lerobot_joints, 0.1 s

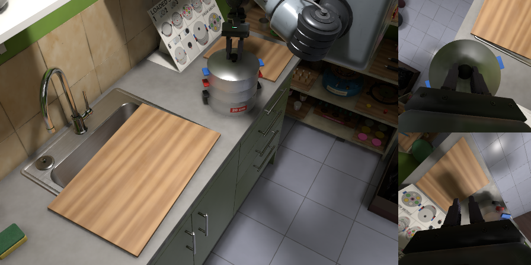R joints 111 62 -122 125 -73 1 84, 381 -315 282, 0 0 -100, -91 42 0, 22. L joints 102 -20 -128 78 -76 34 107, 374 -14 232, -21 41 -89, 95 30 -8, 30. Torso joints 666. Base. Camera -164 1062 1138, 36 -56 -74, -85 -53 -1
{"right_j1.pos": 111.0, "right_j2.pos": 62.2, "right_j3.pos": -122.2, "right_j4.pos": 124.6, "right_j5.pos": -73.4, "right_j6.pos": 0.6, "right_j7.pos": 84.3, "right_grip.pos": 23, "left_j1.pos": 101.9, "left_j2.pos": -20.4, "left_j3.pos": -127.5, "left_j4.pos": 78.5, "left_j5.pos": -76.1, "left_j6.pos": 33.8, "left_j7.pos": 106.7, "left_grip.pos": 32, "t1.pos": 665.8, "forward.pos": 0.0, "left.pos": 0.0, "turn_left.pos": 0.0}

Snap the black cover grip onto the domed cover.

{"right_j1.pos": 111.0, "right_j2.pos": 62.2, "right_j3.pos": -122.1, "right_j4.pos": 124.9, "right_j5.pos": -73.5, "right_j6.pos": 0.6, "right_j7.pos": 84.5, "right_grip.pos": 23, "left_j1.pos": 101.1, "left_j2.pos": -19.9, "left_j3.pos": -127.8, "left_j4.pos": 79.5, "left_j5.pos": -75.7, "left_j6.pos": 32.8, "left_j7.pos": 107.5, "left_grip.pos": 0, "t1.pos": 665.0, "forward.pos": 0.0, "left.pos": 0.1, "turn_left.pos": 0.0}
